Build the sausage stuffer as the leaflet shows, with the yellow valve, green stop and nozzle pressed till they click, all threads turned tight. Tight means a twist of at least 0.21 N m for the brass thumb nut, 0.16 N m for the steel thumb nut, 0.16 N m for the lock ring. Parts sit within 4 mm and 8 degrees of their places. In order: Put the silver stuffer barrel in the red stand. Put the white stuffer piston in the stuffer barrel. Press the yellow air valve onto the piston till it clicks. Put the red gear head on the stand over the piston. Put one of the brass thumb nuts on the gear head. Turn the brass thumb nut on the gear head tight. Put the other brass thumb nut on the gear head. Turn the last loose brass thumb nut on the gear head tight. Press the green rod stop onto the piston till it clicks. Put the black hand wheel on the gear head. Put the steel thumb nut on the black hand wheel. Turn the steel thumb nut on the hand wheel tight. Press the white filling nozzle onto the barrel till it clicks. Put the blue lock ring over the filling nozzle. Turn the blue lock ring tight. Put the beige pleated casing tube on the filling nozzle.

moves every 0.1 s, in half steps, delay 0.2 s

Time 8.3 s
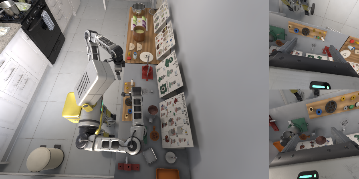C561 R506714332500600500501500600110e503669260 L477692389500600500501500600110e427650439

hold
hold
hold
L501500499
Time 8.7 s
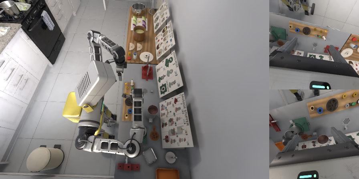C561 R507714331500600500502500600110e502669259 L478692389500600500502500600110e428651440

hold
hold
R488490478500506500500
R473480453500514500500
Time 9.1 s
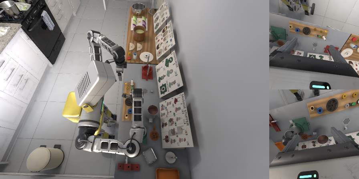C561 R507714331500600500502500600110e502669259 L478692389500600500502500600110e428651440

R462470429500526500500
R455464416500536500500
R451460410500542500500
R448460407499544501500e449478411
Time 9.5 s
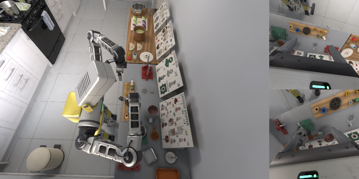C561 R500709319500600500517500599110e500667250 L478692389500600500502500600110e428651440

R452464414499538501500e447482420
R460470426499530501500e450490431
R470476444499520501500e460496449
R478482460500512503500e471498464
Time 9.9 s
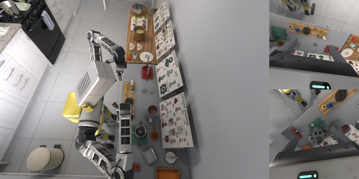C561 R490701300501600500545500590110e490663231 L478692389500600500502500600110e429651440

R487490479
R496496493500502500500
R500500500
hold
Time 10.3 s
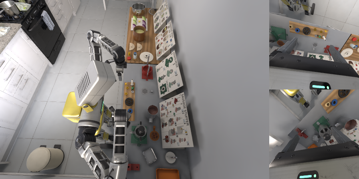C561 R486698293500600500552500586110e483662223 L478692389500600500502500600110e429651440

hold
L500500497497498500500
L501500493493496502500
L502500489486492500500
L504500481477486501500e495518511
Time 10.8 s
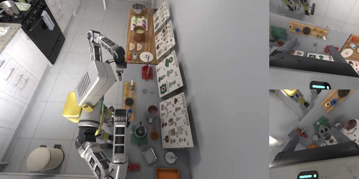C561 R486698293500600500552500586110e483662223 L478692388500600499502501600110e429651440

L503500473470482502500e492520512
L506494464463478504500e496526516
L511488459455472507500e498534520
L513480454448468511500e499540521
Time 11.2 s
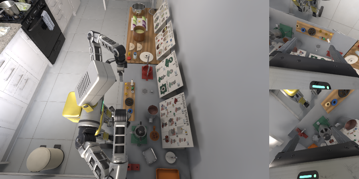C561 R486698293500600500552500586110e483662223 L478692384500599483492517598110e428654442

L517470450441466516500e501546523
L523458450436462522500e505552524
L528444452430460528500e509558525
L534432458425462536500e512562525
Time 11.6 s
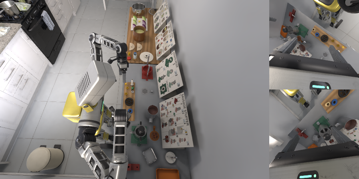C561 R486698293500600500552500586110e483662223 L481687374500585447468550580110e428662446

L541420468419464545500
L550410479418466555500
L561406491416470566500e536566514
L572408505413476578500e543572513
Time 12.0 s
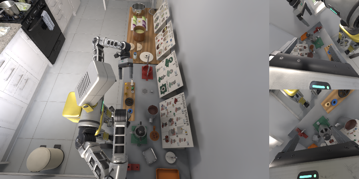C561 R486698293500600500552500586110e483662223 L489673365503544410433568530110e431676451

L587416516412484588500e553570505
L603430522412494596500e562566501
Re500496500 L617450522415502604500e571558492
L629476512421512613500e576548486
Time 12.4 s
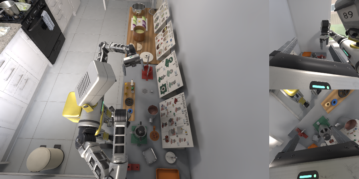C561 R486698293500600500552500586110e483662223 L504653366514485402404521483110e440690454

L637506492426520620500e584542478
L638538465432526625500e591532468
L630568432442530629500e592522460
L612598399452532633500e593510453
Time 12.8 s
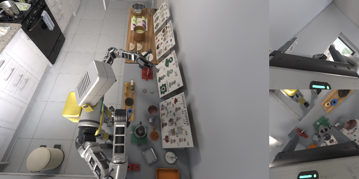C561 R486698293500600500552500586110e483662223 L535649367540451423432427511110e462703449

L587622373462530634500
L559644361476526634500e587482442
L533656366490516630500e580470438
L510654394504504624500e569462438
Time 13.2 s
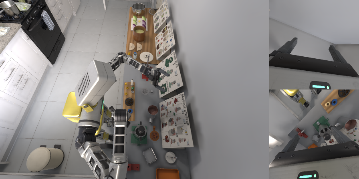C561 R486698293500600500552500586110e483662223 L556668347560473425515411544110e477704440

L494644428515492613500e554452449
Re501504499 L488624466520480598500e541448453
L487602499525470587500e531448458
L485580525528466576500e523450464
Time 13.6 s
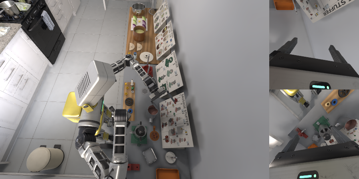C561 R486698293500600500552500586110e483662223 L559701324556529423581461544110e492696428

L483560542529462566500e515456473
L480540550527460559500e511456474
L479524554526460552500e506460479
L476512554527462544500e505460477
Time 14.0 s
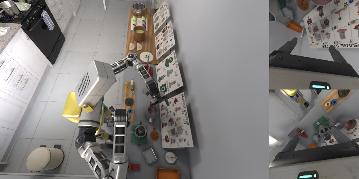C561 R486698293500600500552500586110e483662223 L556719327543572446579499562110e498686420

L472502553525464540500e502460480
L472494550524466536500e501464482
L472490545521470530500e500472486
L471486539519474526500e500474486
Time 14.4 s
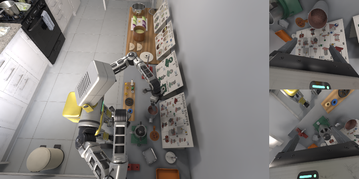C561 R486698293500600500552500586110e483662223 L551722339526593472555510583110e498677416

L473482535518476522500
L477482530516480518500
L480484525513484515500
L485486519510486512500
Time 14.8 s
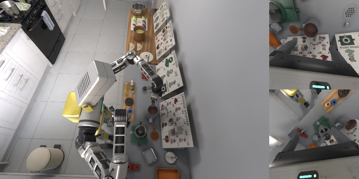C561 R486698293500600500552500586110e483662223 L545719348510599490535506594110e498671413

L488490513509490508500
L492494509506494505500
hold
hold
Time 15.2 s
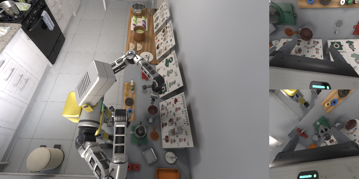C561 R486698293500600500552500586110e483662223 L541716353501600499524501597110e498669411

L500500500
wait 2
L505520486500494500500
L510544469500486500500e515508475
L516566454500474500500
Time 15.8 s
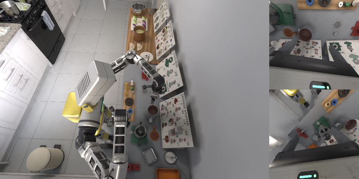C561 R486698293500600500552500586110e483662223 L541717352500600500521500598110e499669410

L518576446500466500500
L515578449500468500500
L514570459500474500500
L509558473500484500500
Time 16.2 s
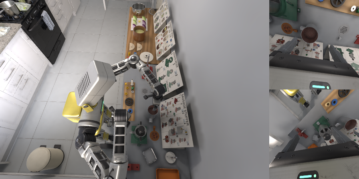C561 R486698293500600500552500586110e483662223 L544731343500600500502500600110e503673404

L505544489499492499500
L500524497e503504497
hold
L500500500
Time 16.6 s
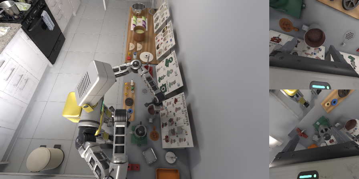C561 R486698293500600500552500586110e483662223 L545742338500600500491500600110e506679398

hold
hold
hold
L500522503
L500544506
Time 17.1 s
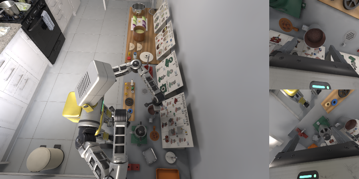C561 R486698293500600500552500586110e483662223 L545743338500600500492500600110e506678398

L499556504
L499556501
L500554500
L500546500
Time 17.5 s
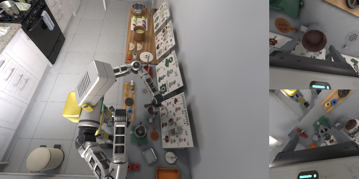C561 R486698293500600500552500586110e483662223 L545752339500600500492500600110e507682398

L500526500
L500508500
hold
L500500500500500500460
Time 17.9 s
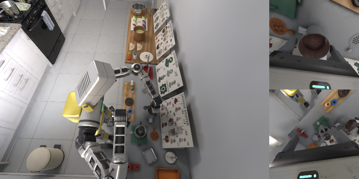C561 R486698293500600500552500586110e483662223 L545760339500600500492500600110e507688398

L500500500500500500460
L500500500500500500460
L500500500500500500490
L500500500500500500490
L501500501500500500490
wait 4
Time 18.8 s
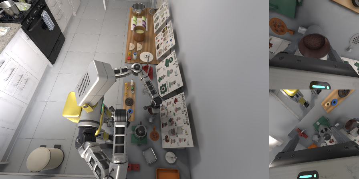C561 R486698293500600500552500586110e483662223 L545760338500600500492500600091e508688398

L500474503
L500448506500502500500e495466506
L496434519499506499490
L486432541500512500490
L481444570500516500490
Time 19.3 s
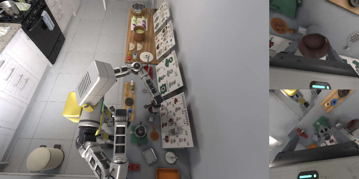C561 R486698293500600500552500586110e483662223 L546754340500600500493500600091e507685398

L480454588499522499500
L476462598500526500500
L475460597500528500500e449488581
L476458596500530500500e444486574
